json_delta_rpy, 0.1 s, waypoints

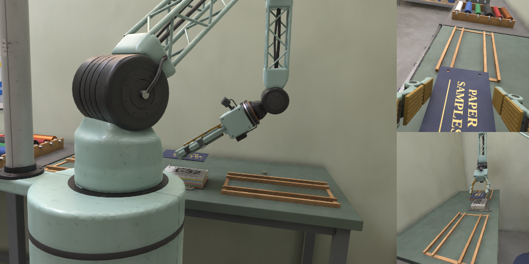R 498 44 118, -14 82 -56, 99 16 0, 109. Base. Camera -511 -355 369, 93 33 -17, 34 -94 5

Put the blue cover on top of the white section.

{"arm": {"position": {"x": 0.0, "y": -6.1, "z": -34.7}, "rotation": {"roll": -1.0, "pitch": -0.1, "yaw": -0.5}, "grip": 0.56}, "base": {"forward": 0.1, "left": -0.2, "turn_left": 0.0}}
